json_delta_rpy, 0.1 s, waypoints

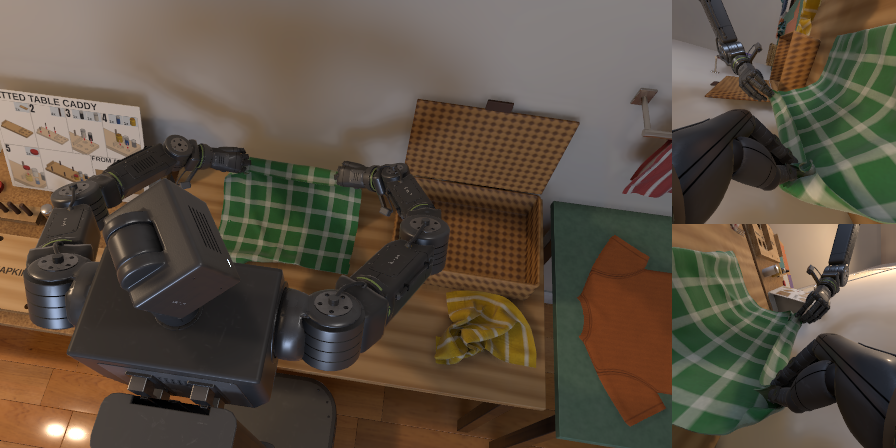R 608 -167 159, 51 23 -83, -11 97 20, 0, tips 14 32 105, 17 43 106, 7 42 106, -10 38 102, -23 40 92. L 607 107 160, 51 -23 -83, 12 97 -20, 0, tips 10 -32 105, 17 -40 105, 2 -41 106, -11 -38 102, -24 -40 92. Base. Camera -160 -248 1420, 45 6 -89, 14 -99 1

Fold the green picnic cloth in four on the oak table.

{"right": {"position": {"x": -26.6, "y": -0.6, "z": 35.4}, "rotation": {"roll": 0.5, "pitch": 1.3, "yaw": 0.3}, "thumb": {"thumb_x": 2.7, "thumb_y": 29.2, "thumb_z": -14.6}, "index": {"index_x": -1.2, "index_y": -15.4, "index_z": -7.1}, "middle": {"middle_x": -2.6, "middle_y": -8.1, "middle_z": -4.5}, "ring": {"ring_x": 0.0, "ring_y": 0.1, "ring_z": -0.1}, "little": {"little_x": 0.0, "little_y": 1.2, "little_z": -0.1}}, "left": {"position": {"x": -25.5, "y": -0.5, "z": 35.5}, "rotation": {"roll": -0.5, "pitch": 1.2, "yaw": -0.3}, "thumb": {"thumb_x": 6.5, "thumb_y": -27.9, "thumb_z": -13.3}, "index": {"index_x": -1.2, "index_y": 13.7, "index_z": -6.3}, "middle": {"middle_x": 1.6, "middle_y": 7.9, "middle_z": -4.1}, "ring": {"ring_x": 0.0, "ring_y": -0.5, "ring_z": 0.0}, "little": {"little_x": 0.3, "little_y": -0.7, "little_z": 0.0}}, "base": {"forward": 0.2, "left": 0.0, "turn_left": 0.0}}
